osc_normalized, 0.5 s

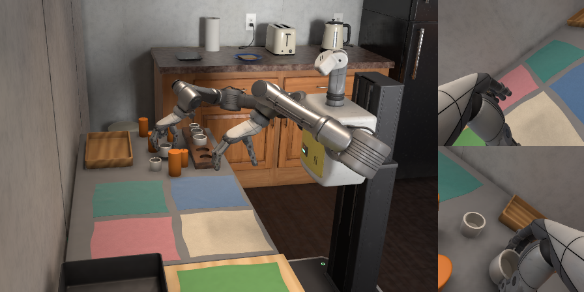R 644 -315 53, 1 0 -100, 100 -4 1, 48, tips 13 17 134, 26 81 135, 7 82 135, -11 45 61. L 493 259 223, 0 0 -100, -100 0 0, 104, tips 9 10 133, 25 -112 135, 7 -113 135, -11 -113 131. Base. Camera 862 1627 853, -21 -90 -38, -98 22 3

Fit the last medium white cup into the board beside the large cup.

[-0.132, 0.004, 0.382, 0.001, -0.001, -0.014, 0.36, 0.000, 0.000, 0.000, 0.000, 0.000, 0.000, 0.000, 0.000, 0.000, 0.000, 0.000, 0.000, 0.000, 0.000, 0.000, 0.000, 0.000, 0.000, -1.00, 0.000, 0.000, 0.000, 0.000, 0.000, 0.000, 0.000, 0.000, 0.000, 0.000, 0.000, 0.000, 0.000, 0.000, 0.000]
